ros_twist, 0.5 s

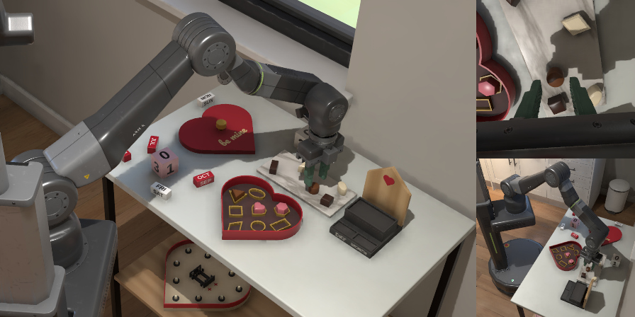R 381 -586 57, 0 0 -100, 63 -78 0, 37. Base. Camera -1076 -381 1360, 76 -1 -65, 4 -100 6

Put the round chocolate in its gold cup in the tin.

twist: {linear: {x: 0.001, y: 0.000, z: -0.023}, angular: {x: 0.00, y: -0.01, z: 0.11}}
gripper: {position: 0.037}
cmd_vel: {linear: {x: 0.000, y: 0.000}, angular: {z: 0.000}}
